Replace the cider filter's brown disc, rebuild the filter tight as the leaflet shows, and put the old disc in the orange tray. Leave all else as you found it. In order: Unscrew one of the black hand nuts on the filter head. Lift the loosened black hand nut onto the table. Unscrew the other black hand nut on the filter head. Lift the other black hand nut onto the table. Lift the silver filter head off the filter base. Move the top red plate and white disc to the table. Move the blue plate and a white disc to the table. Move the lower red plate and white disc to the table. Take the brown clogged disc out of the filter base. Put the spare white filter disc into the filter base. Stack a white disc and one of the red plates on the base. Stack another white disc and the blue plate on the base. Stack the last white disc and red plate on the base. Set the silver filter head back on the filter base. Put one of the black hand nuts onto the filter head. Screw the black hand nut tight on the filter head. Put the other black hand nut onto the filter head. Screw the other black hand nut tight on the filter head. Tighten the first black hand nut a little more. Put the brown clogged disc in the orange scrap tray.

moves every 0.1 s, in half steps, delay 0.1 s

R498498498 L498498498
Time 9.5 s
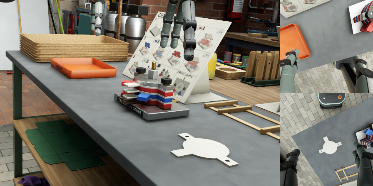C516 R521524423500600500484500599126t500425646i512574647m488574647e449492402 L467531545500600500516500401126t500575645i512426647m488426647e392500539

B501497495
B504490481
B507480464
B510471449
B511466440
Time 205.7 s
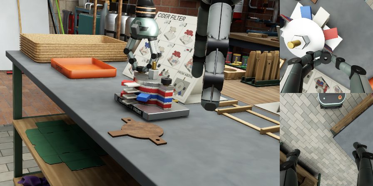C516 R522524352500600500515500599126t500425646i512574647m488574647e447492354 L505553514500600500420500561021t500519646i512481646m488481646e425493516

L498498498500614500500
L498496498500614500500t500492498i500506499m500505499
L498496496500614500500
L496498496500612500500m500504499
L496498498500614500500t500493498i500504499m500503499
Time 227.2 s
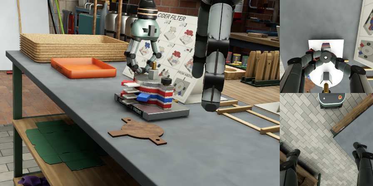C516 R522524352500600500515500599126t500425646i512574647m488574647e447492354 L507554513500600500589501545017t500517644i512481646m488486645e426494514

L492492503500498500500t500501500i500499500m500499500
Lt500502500i500498500m500498500
L494494504502498500500t500502500i500497500m500497500
Lt500503500i500496500m500497500
Lt500509500i500492500m500489500
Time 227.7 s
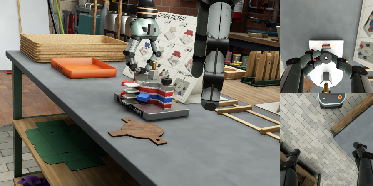C516 R522524352500600500515500599126t500425646i512574647m488574647e447492354 L506554513500600500589500546026t500522645i512477646m488481646e426494515

Lt500510500i500494500m500487500
Lt500506500m500490500
Lm500497500
L498490496500496500500
L501470492500488500500
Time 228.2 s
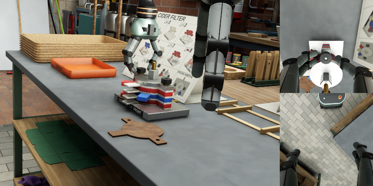C516 R522524352500600500515500599126t500425646i512574647m488574647e447492354 L506553513499600500588501547042t500530645i512472646m488471646e426494515

L507448482500470500500
L516438465500434500500
L523440451500406500500
L527456446500396500500
L530472444500390500500
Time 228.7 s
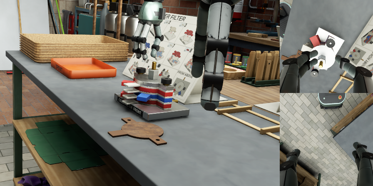C516 R522524352500600500515500599126t500425646i512574647m488574647e447492354 L511540504500600500541500591042t500530645i512471646m488471646e433495511

L527486446500390500500
L528496444500388500500
L527502446500392500500
L525512447500396500500
L521528455502412500500
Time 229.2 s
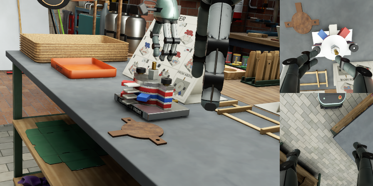C516 R522524352500600500515500599126t500425646i512574647m488574647e447492354 L520540489500600499444500583042t500530645i512471646m488471646e443501495

L516538465500430500500
L509528479500458498500
L503514488500478498500
L498504496
hold
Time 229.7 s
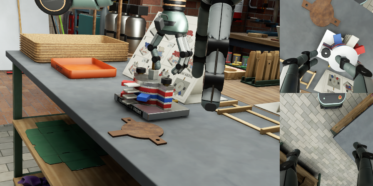C516 R522524352500600500515500599126t500425646i512574647m488574647e447492354 L523547484500600499418500557042t500530645i512471646m488471646e444504488

hold
hold
L498514498
L498528498502500500500
L496530498
L498522500t500496500i500504500m500504500
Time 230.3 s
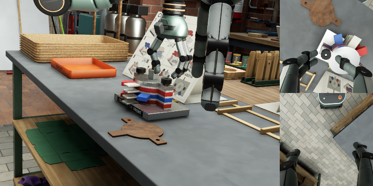C516 R522524352500600500515500599126t500425646i512574647m488574647e447492354 L523551484500600500418500557042t500530645i512471646m488471646e444505487

L498514500t500488500i500512500m500512500
L496508498
Lt500489500i500511500m500511500
Lt500492497i500506498m500506498
Lt500479490i500516493m500515494
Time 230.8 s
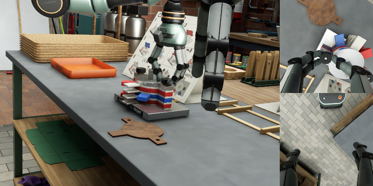C516 R522524352500600500515500599126t500425646i512574647m488574647e447492354 L523554484500600500418500557022t500520646i512481647m488482647e443505486

Lt500468481i500526487m500524488
L498498498500504500500t500473486i500522490m500520491
L498496498500534500500
L498496498500570500500t500471484i500525489m500522490
L500496498500592500500t500470483i500526488m500523490
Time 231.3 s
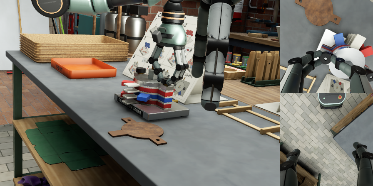C516 R522524352500600500515500599126t500425646i512574647m488574647e447492354 L523554484500600500429500571018t500518644i512482646m488483645e443505486

L498496498500608500500t500469482i500527487m500524489
L498496498500612500500m500523489
L498496498500614500500
L496496496500606500500
L496494498500594500500
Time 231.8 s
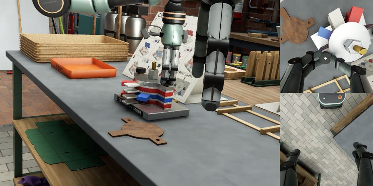C516 R522524352500600500515500599126t500425646i512574647m488574647e447492354 L523554484500600500521500598017t500517644i512482646m488484645e444505486

L496494498500560500500
L494496498500526500500
hold
hold
Lt500471484i500523492m500518493
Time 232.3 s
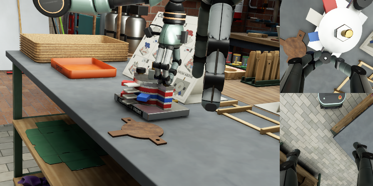C516 R522524352500600500515500599126t500425646i512574647m488574647e447492354 L524554484500600500553501585017t500517644i512482646m488485645e444505486

Lt500488497i500510498m500505500
Lt500513507i500482506m500479507
L494496498t500542506i500464505m500452503
Lt500554500i500450499m500447499
Lt500538497
Lt500520495i500477494m500481495
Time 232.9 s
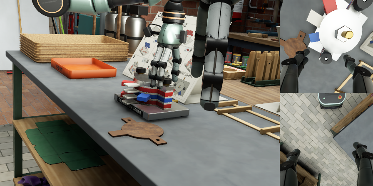C516 R522524352500600500515500599126t500425646i512574647m488574647e447492354 L523554484499600500554501584114t500566649i512436650m488434649e444505486

Lt500509497m500492498
Lt500506498i500495499
Lt500505499
L494492496500496498500t500494499i500508500m500507500
L485482483500488498500t500487500i500512500m500512500
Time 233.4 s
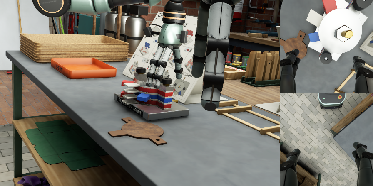C516 R522524352500600500515500599126t500425646i512574647m488574647e447492354 L523554484500600500553500585126t500574646i512428647m488428647e444505486

L474472466500476500500t500489499i500511499m500511499
L459464445500460502500t500491499i500510499m500510499
L448472429500448500500t500493500i500511500m500511500
L443508422500442500500t500493500i500512500m500512500
L441540422500440502500t500494500i500513500m500512500
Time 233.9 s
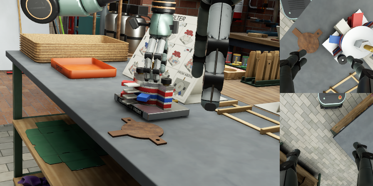C516 R522524352500600500515500599126t500425646i512574647m488574647e447492354 L512549469501600500516500599094t500558646i512447647m488447647e436512480

L443556424500442502500t500493499i500512495m500512496
L445562424500442500500t500493500i500512490m500512491
L447562426500444500500t500492500i500513485m500513485
L450556433500450500500t500491497i500511489m500512488
L457548443500458500500t500491493i500509494m500510493
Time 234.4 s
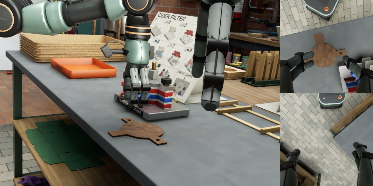C516 R522524352500600500515500599126t500425646i512574647m488574647e447492354 L498566449500600500464500593061t500546645i512469633m488468633e420520461

L469534458500470500500t500491490i500503498m500503498
L482520475500482500500t500488487i500503499m500503499
L491510487500490500500t500489490
Lt500492496
L496500500t500497503i500507498m500507498
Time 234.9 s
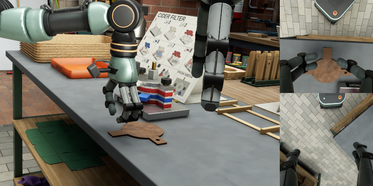C516 R522524352500600500515500599126t500425646i512574647m488574647e447492354 L494571442500600500449500586039t500529630i512473630m488473630e415521454

Lt500505502i500501500m500501500
Lt500499498
L498504500i500497501m500497501
L498524500
L498540500
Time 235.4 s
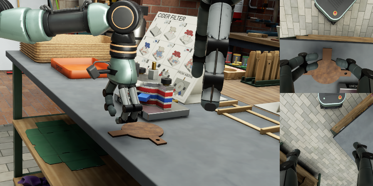C516 R522524352500600500515500599126t500425646i512574647m488574647e447492354 L493574442500600500449500586037t500528630i512474630m488474630e415521454

L498538500
L498528500
L498516500
L498510500
hold
